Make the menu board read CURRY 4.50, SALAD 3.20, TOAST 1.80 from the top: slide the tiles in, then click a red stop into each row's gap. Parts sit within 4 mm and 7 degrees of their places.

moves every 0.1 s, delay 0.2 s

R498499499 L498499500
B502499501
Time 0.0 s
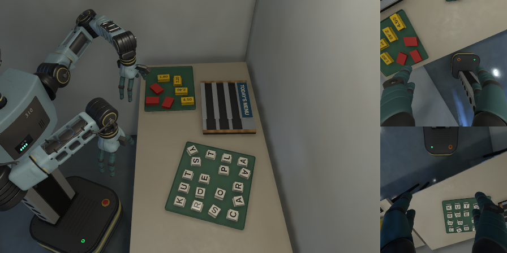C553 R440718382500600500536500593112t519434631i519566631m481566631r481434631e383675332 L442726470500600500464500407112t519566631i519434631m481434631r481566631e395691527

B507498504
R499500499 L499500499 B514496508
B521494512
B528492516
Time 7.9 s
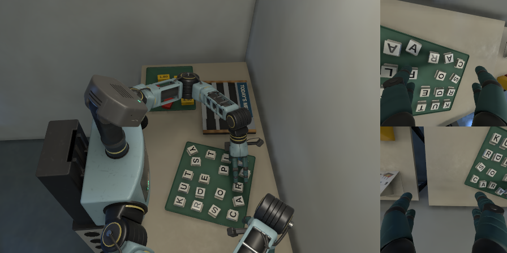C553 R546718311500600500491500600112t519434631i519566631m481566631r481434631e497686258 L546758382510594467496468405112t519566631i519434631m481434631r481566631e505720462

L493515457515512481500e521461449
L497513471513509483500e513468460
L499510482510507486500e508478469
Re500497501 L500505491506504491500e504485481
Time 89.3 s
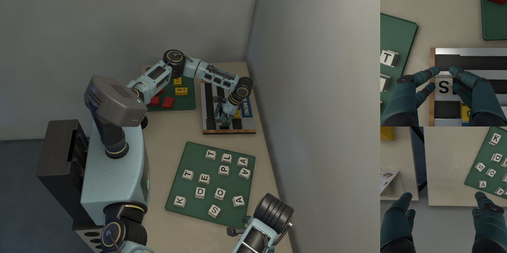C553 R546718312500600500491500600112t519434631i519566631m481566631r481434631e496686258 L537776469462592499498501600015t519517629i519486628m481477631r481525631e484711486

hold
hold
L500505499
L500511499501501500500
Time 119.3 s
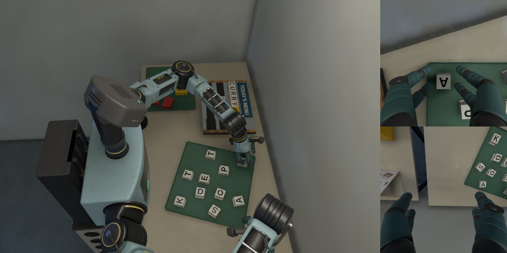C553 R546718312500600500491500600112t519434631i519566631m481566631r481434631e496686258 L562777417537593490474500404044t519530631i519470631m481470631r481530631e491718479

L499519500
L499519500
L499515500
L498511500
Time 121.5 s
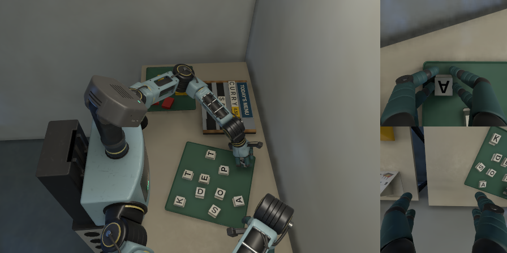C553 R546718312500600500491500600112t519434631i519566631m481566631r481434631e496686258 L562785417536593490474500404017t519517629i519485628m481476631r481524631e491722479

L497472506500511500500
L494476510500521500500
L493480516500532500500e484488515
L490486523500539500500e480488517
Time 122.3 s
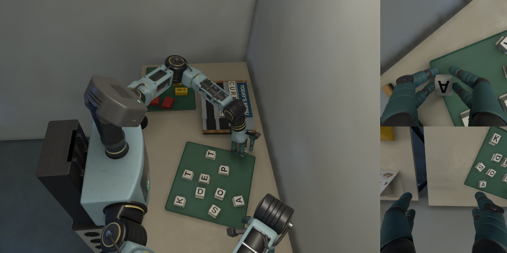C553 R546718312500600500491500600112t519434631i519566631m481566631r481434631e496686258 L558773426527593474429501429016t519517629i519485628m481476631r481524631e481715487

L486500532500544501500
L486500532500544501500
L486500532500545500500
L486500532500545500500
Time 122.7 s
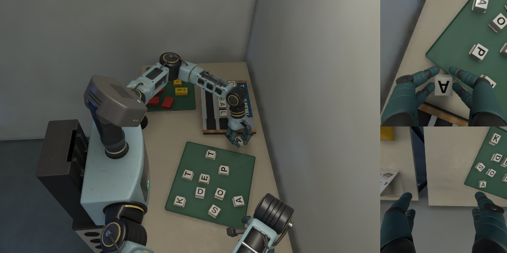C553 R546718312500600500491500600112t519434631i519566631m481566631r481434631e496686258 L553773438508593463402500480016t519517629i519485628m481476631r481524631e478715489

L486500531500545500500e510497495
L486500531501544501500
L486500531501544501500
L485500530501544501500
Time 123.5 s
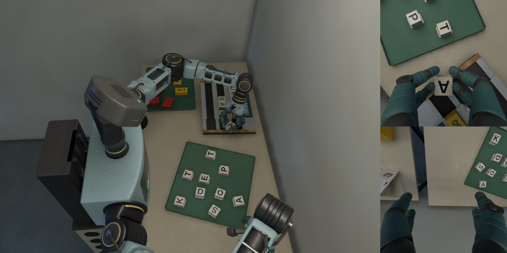C553 R546718312500600500491500600112t519434631i519566631m481566631r481434631e496685258 L543773458474593472429501571016t519517629i519485628m481476631r481524631e482714486

L487507525502544501500
L490509519502540500500
L492510514501532500500e504500498
L495509509501521500500e501499499
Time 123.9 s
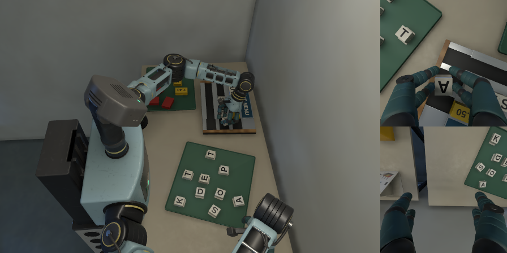C553 R546718312500600500491500600112t519434631i519566631m481566631r481434631e496685258 L539775468464593489474501596016t519517629i519485628m481476631r481524631e483715486

L497505504
L498502501
hold
hold
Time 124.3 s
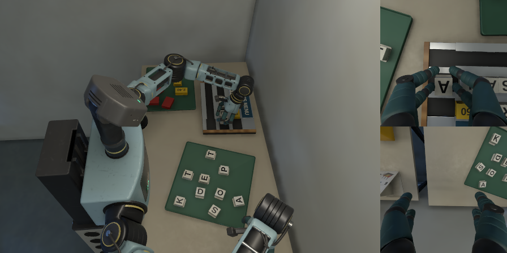C553 R546718312500600500491500600112t519434631i519566631m481566631r481434631e496685258 L537778471463593499498500600016t519517629i519485628m481476631r481524631e483714486

L499505500500501500500
L499510500
L499513500
L499512500
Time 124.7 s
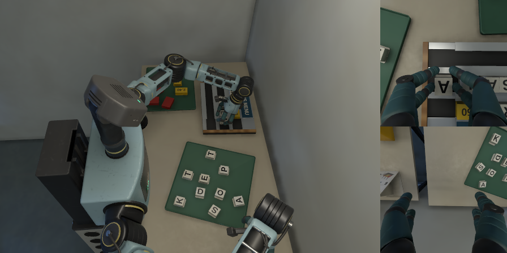C553 R546718312500600500491500600112t519434631i519566631m481566631r481434631e496685258 L537780471463593499499500600016t519517629i519485628m481476631r481524631e484715486

L499509500
L499506499
L499503499
hold
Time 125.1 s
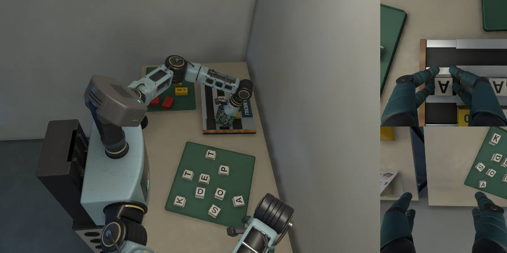C553 R546718312500600500491500600112t519434631i519566631m481566631r481434631e496685258 L537783471462593499499500600016t519517629i519485628m481476631r481524631e484716485

L499500500
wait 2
L499500506
L499500513
L499500524
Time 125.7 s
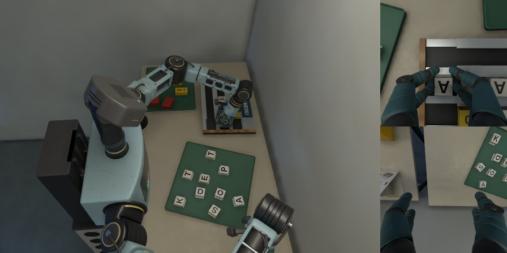C553 R546718312500600500491500600112t519434631i519566631m481566631r481434631e496685258 L537783471463593499499500600016t519517629i519485628m481476631r481524631e484716485

L498500531
L498500532
L498500528
L499500519
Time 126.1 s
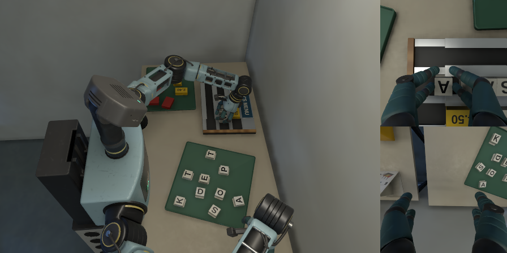C553 R546718312500600500491500600112t519434631i519566631m481566631r481434631e496685258 L537783480463593499499501600016t519517629i519485628m481476631r481524630e483716486

hold
hold
hold
hold
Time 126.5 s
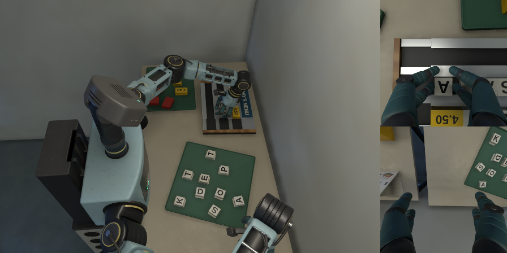C553 R546718312500600500491500600112t519434631i519566631m481566631r481434631e496685258 L537783485463593499499500600016t519517629i519485628m481476631r481524630e483716486

Lt500501500i500499500m500508498r500493498
Lt500506501i500493501m500502499r500498499
Lt500511501i500487502m500496500r500504500
Lt500511502i500486503m500494501r500506501
Li500490502m500494501r500506501
Li500495501
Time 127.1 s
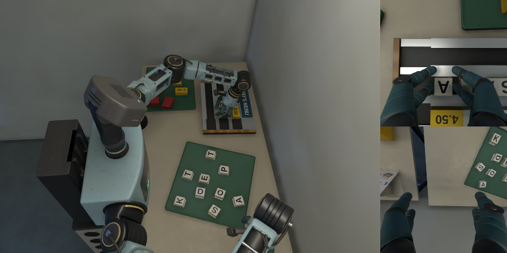C553 R546718312500600500491500600112t519434631i519566631m481566631r481434631e496685258 L537783485463593499499500600036t519527631i519475630m481473631r481526630e483716486

Lm500498500r500502500
hold
L499493500
L499483500
L498476496500498500500
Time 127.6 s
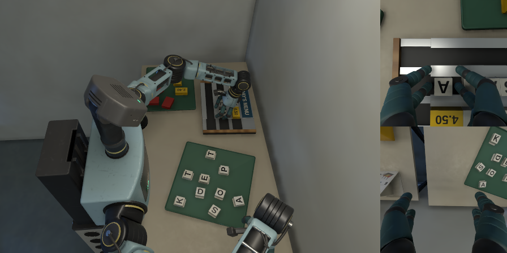C553 R546718312500600500491500600112t519434631i519566631m481566631r481434631e496685258 L537783485463593499499500600043t519529631i519470631m481469631r481530631e482716486

L496476490500495500500
L493481478500489500500
L490486467500483500500e493494505
L487490454500479500500
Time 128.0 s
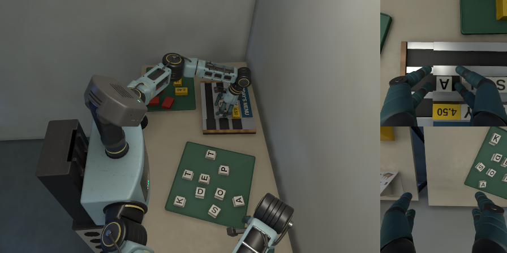C553 R546718312500600500491500600112t519434631i519566631m481566631r481434631e496685258 L537776483463593498495500600043t519530631i519470631m481469631r481530631e481714487

L484493442500477501500
L481496434499477501500
L480498431499476501500
L480499430498476501500
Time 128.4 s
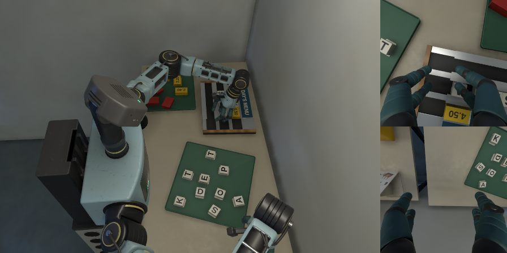C553 R546718312500600500491500600112t519434631i519566631m481566631r481434631e496685258 L533773467465593491472499596044t519530631i519470631m481469631r481530631e477713489

L480500430498476501500m500501500
L480500430498476500500e503502498
L480499430499476500500
L480499429499476500500
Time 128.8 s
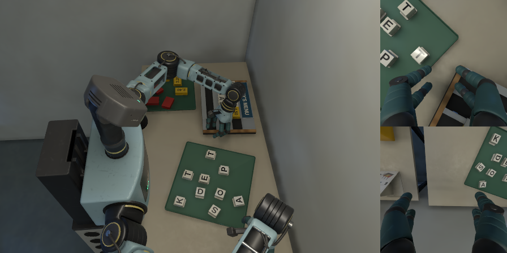C553 R546718312500600500491500600112t519434631i519566631m481566631r481434631e496685258 L526773441469593480444499583044t519530631i519470631m481470631r481530631e477714489

L480499429498477501500
L480500429498477500500
L480500430498476500500
L479501430499476500500e524507483
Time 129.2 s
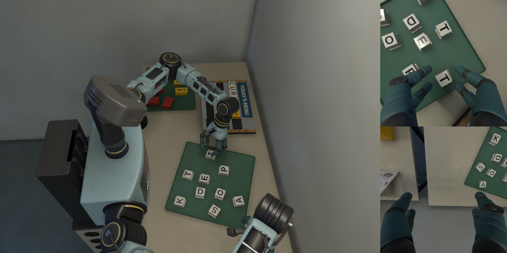C553 R546718312500600500491500600112t519434631i519566631m481566631r481434631e496685258 L521773420475593473426499567044t519530631i519470631m481470631r481530631e481716487

L479502429498476500500
L480503434498477500500
L483505441498476500500
L486507454499479500500
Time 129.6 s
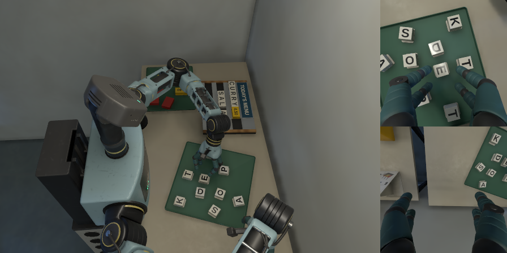C553 R546718311500600500491500600112t519434631i519566631m481566631r481434631e496686258 L514774393485593467409499541044t519530631i519470631m481470631r481530631e490719480

L489509466499483500500
L493507479499489499500
hold
L498501497
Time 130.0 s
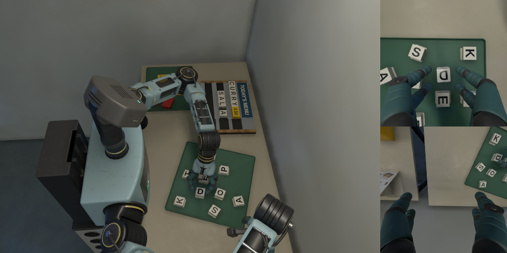C553 R546718311500600500491500600112t519434631i519566631m481566631r481434631e496686258 L511776379492593464402499521044t519530631i519470631m481470631r481530631e496723473

hold
hold
L499508501
L499515501
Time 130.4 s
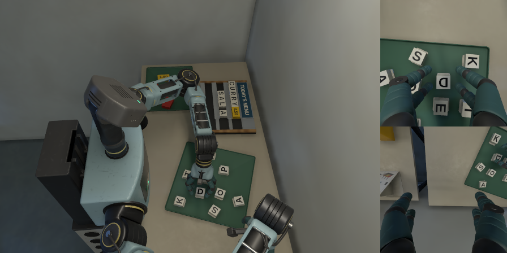C553 R546718311500600500491500600112t519434631i519566631m481566631r481434631e496686258 L511777379493593463402500519044t519530631i519470631m481470631r481530631e496723473

L499520501
L499520500
L499516500
L499511500
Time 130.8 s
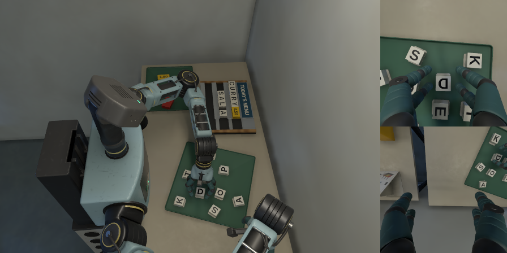C553 R546718311500600500491500600112t519434631i519566631m481566631r481434631e496686258 L511781379493593463402500519044t519530631i519470631m481470631r481530631e495726473

L499505500
hold
hold
hold
